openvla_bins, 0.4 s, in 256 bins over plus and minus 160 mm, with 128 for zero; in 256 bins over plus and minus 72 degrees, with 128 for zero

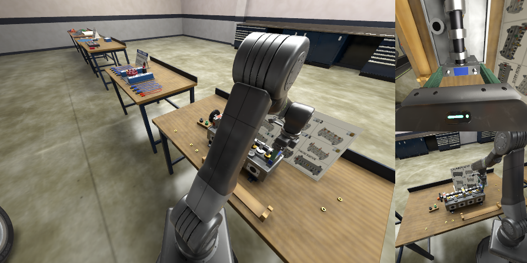R 383 104 677, 0 75 66, 78 -42 48, 85. Base. Camera 703, 0 -75 -66

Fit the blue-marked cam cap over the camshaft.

128 128 128 128 128 128 225 128 128 128
